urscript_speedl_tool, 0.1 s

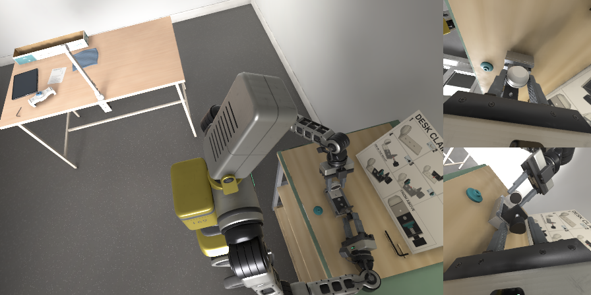R 360 1035 276, 0 11 99, 39 -92 10, 44. L 331 1029 402, 10 91 -41, 97 0 24, 44. Base. Camera 1106, -10 86 51, 99 11 0

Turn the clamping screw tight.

speedl(in_tool([0.008, -0.001, -0.002, 0.55, 0.03, 2.03]), a=5) # right
rq_move(247) # right
speedl(in_tool([0.000, 0.000, 0.000, 0.00, 0.00, 0.00]), a=5) # left
rq_move(178) # left
set_base([0.000, 0.000, 0.00])
